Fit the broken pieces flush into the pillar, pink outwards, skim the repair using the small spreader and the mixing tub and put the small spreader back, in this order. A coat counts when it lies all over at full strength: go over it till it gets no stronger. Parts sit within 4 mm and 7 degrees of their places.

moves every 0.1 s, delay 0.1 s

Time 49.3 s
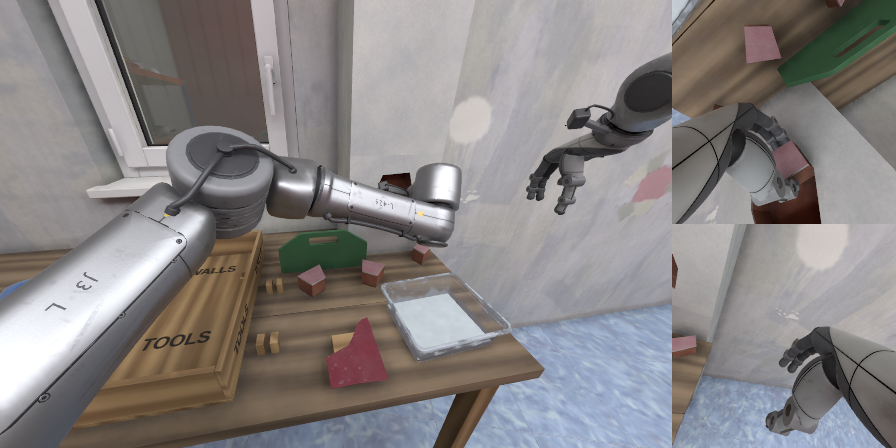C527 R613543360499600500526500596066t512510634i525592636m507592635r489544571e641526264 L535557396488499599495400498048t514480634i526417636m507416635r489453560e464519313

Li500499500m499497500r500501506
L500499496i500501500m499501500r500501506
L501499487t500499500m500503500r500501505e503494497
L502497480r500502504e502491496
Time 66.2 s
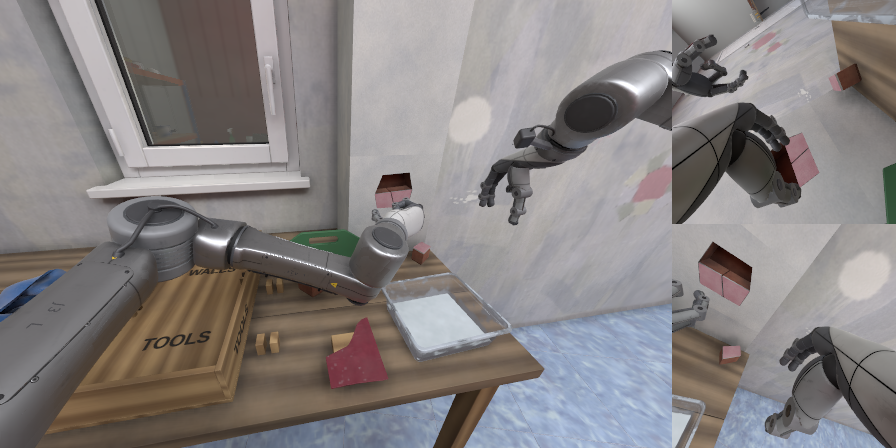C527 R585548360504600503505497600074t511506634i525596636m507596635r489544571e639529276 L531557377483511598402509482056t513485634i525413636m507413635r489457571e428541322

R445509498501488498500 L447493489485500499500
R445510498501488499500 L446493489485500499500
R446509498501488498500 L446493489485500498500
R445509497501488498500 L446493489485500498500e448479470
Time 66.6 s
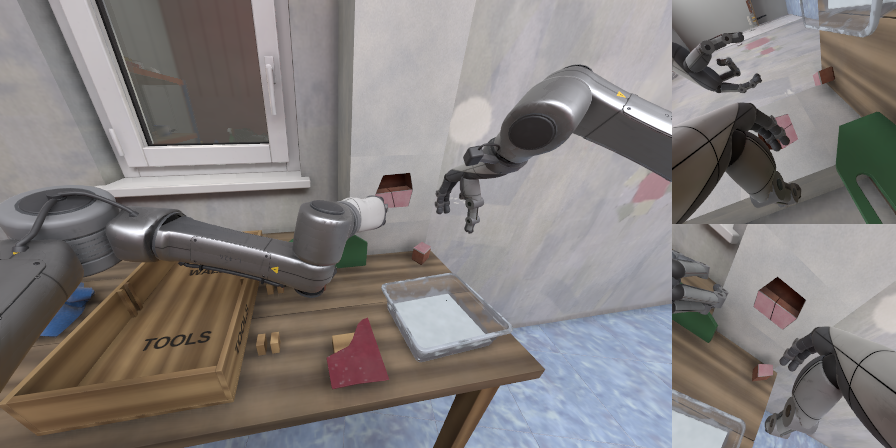C527 R562553361506600505488496599074t511506634i525596636m507596635r489544571e632533291 L509555373483532593402506480056t513485634i525413636m507413635r489457571e405535316

R444509497501488498500 L446493489485500498500
R445509497501488498500 L447493489485500499500
R445509498500488498500 L447494489485501499500
R445510498500489497500 L446494489485501498500
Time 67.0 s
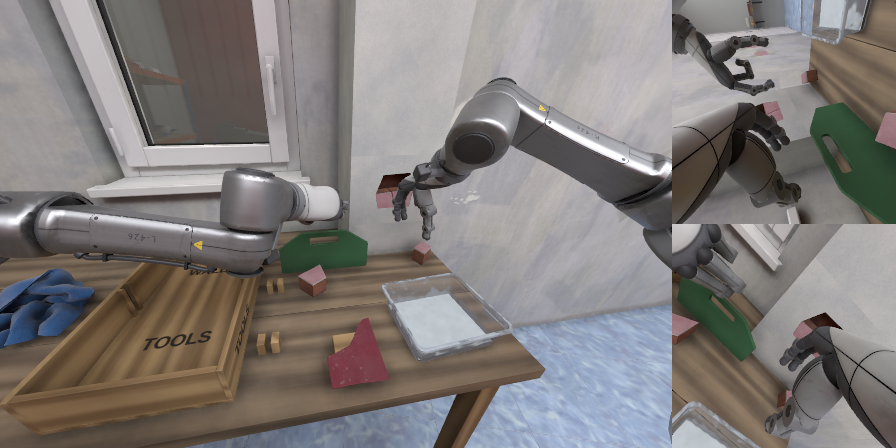C527 R539557360509599507470496595074t511506634i525596636m507596635r489544571e621536308 L486554368484551584402503480056t513485634i525413636m507413635r489457571e384526302

R445510498501489497500 L446493490485501498500
R445509498501488498500 L446494490485500499500
R446509497501488498500 L447494490485500499500e478478456
R446510498501488497500 L447494490485501498500e482482459
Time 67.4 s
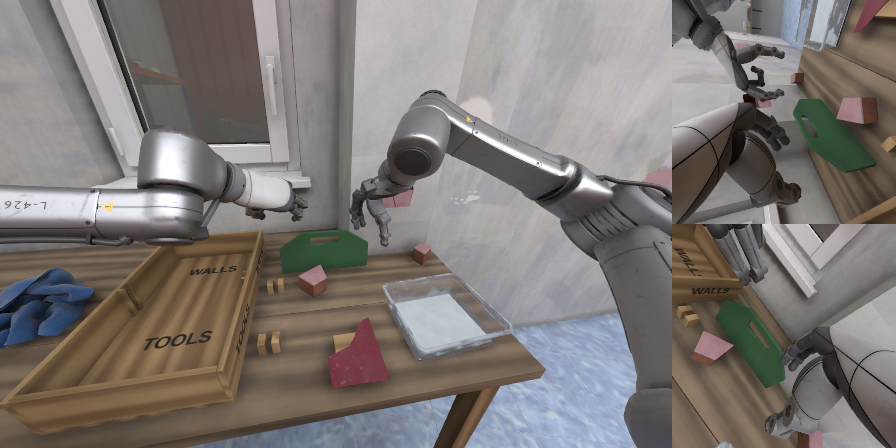C527 R516561361512599509454497589074t511506634i525596636m507596635r489544571e604537322 L464552364487568572402501481056t513485634i525413636m507413635r489457571e368518283

R447512498500488497500 L448494490485501498500
R449517498500489498500 L448495490485501498500
R460527498500491499500 L448496490484501498500
R473536499501494499500 L448495490484501499500
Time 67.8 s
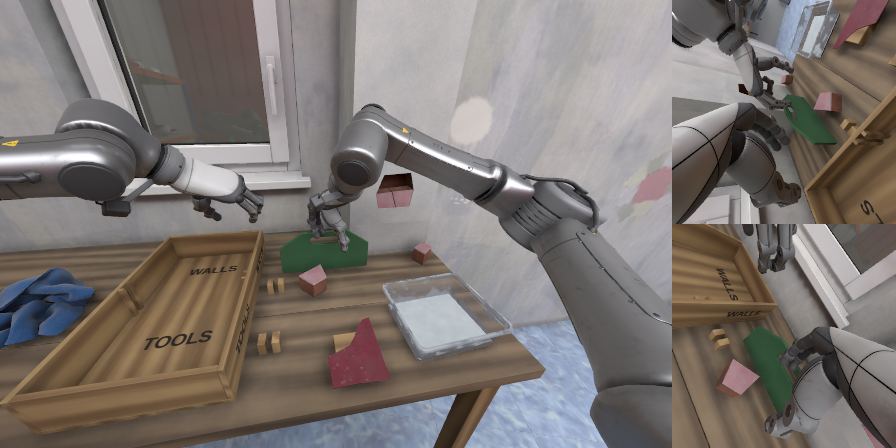C527 R493567361515598511439500580074t511506634i525596636m507596635r489544571e585539332 L441551361490582556401500483056t513485634i525413636m507413635r489457571e360513267

R487535499501497500500 L449495490484501499500e494503490
R496526498 L450496490485501499500e496503494
R501513499 L450496490485502499500e498504499
L448496490484502499500e500504504
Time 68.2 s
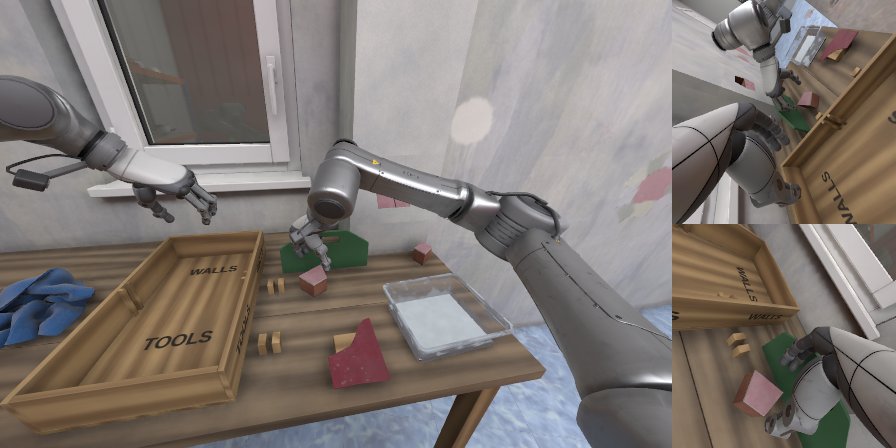C527 R485581361515598513435500576074t511506634i525596636m507596635r489544571e580546335 L418549356494592538401500485056t513485634i525413636m507413635r489457571e356515260

L448496491484501498500e501504508
R501499499 L448497491484501498500e503503512
L449498492485501499500e505503516
L453498492486501500500e506504519
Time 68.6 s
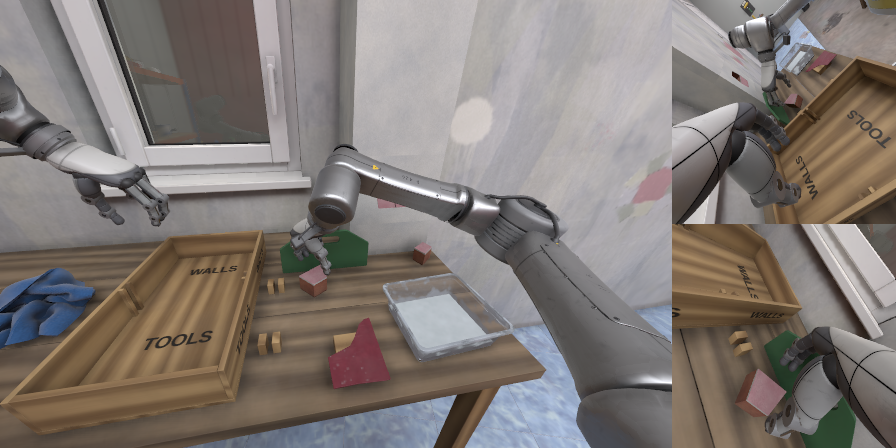C527 R485582361515598513435500576074t511506634i525596636m507596635r489544571e580547335 L396548352499598518401501488056t513485634i525413636m507413635r489457571e356516261

L464498493488501500500e507502519
L475499495491501500500e507500517
L488500497
L497500498497500501500
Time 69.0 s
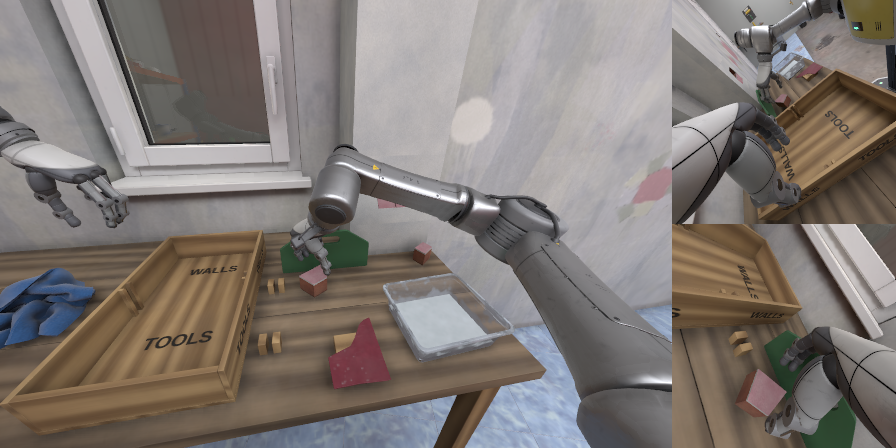C527 R486582361515598513435500576074t511506634i525596636m507596635r489544571e581547334 L380547349501600503401501490056t513485634i525413636m507413635r489457571e358517265

hold
hold
L502499500500500501500
hold
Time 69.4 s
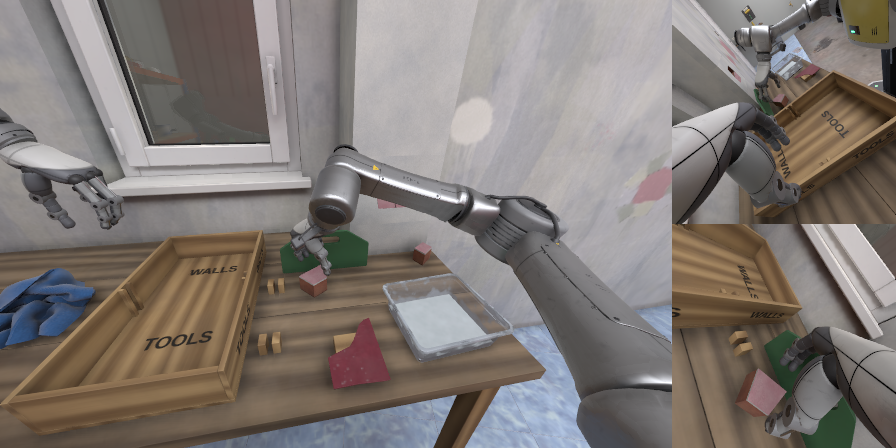C527 R486582361515598513435500576074t511506634i525596636m507596635r489544571e580547335 L378547349501600500401501490056t513485634i525413636m507413635r489457571e358517266

R502500499
R503500499 L501499499
hold
hold
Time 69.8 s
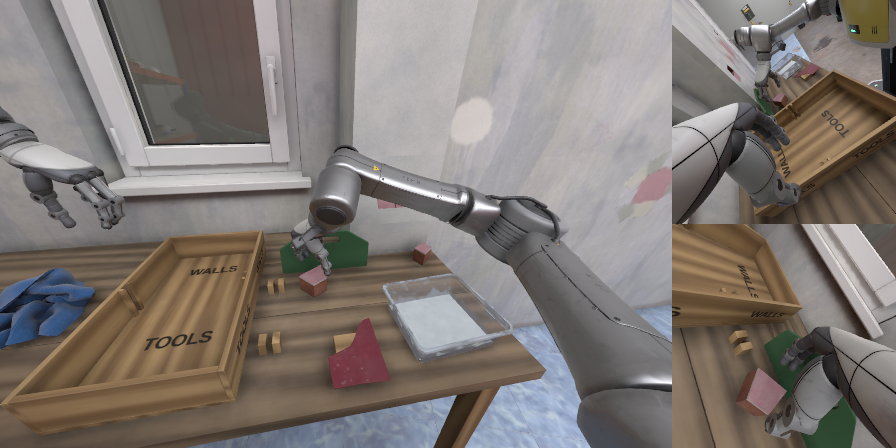C527 R486582361515598513435500576074t511506634i525596636m507596635r489544571e581547334 L378547349500600500401500490056t513485634i525413636m507413635r489457571e358517267

hold
R501510499
R501520499
R501523499
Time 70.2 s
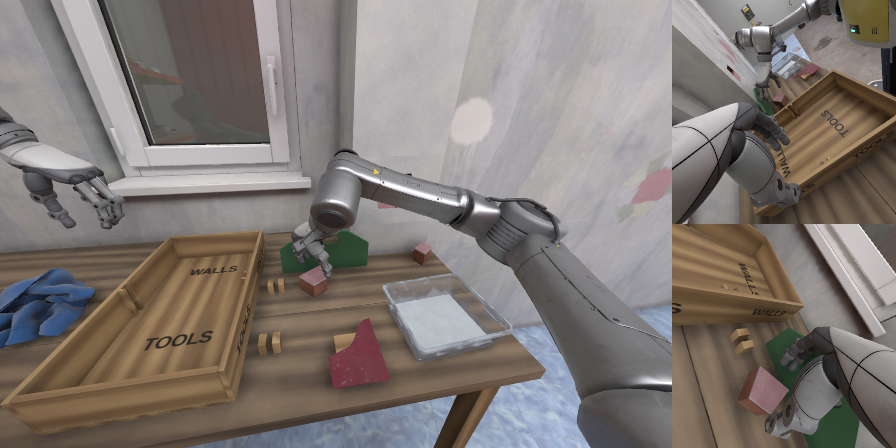C527 R486585361515598513435500576074t511506634i525596636m507596635r489544571e581548335 L378547349500600500401500490056t513485634i525413636m507413635r489457571e358517267

R501520500
R501511499
hold
hold
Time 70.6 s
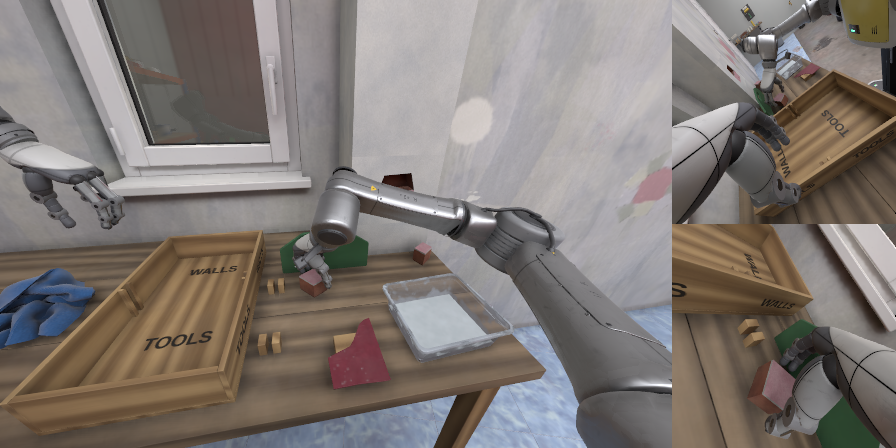C528 R486592361515598513435500576074t511506634i525596636m507596635r489544571e582552334 L378547349500600500401500490056t513485634i525413636m507413635r489457571e358517267

hold
R501500499t500502500m500498500
Rt501505500i500497500m500495500
hold
Rt501505500m500495500
